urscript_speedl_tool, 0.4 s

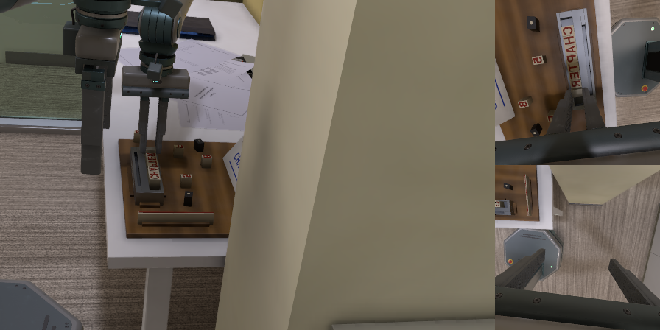R -151 413 827, 0 100 0, 10 0 -100, 128. L -117 623 1251, 0 100 0, -98 0 -20, 20. Camera 686, 6 45 89, 99 -13 0

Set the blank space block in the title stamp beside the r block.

speedl(in_tool([0.000, 0.000, 0.000, 0.00, 0.00, 0.00]), a=5) # right
rq_move(0) # right
speedl(in_tool([0.004, 0.000, 0.014, 0.00, 0.00, 0.00]), a=5) # left
rq_move(226) # left
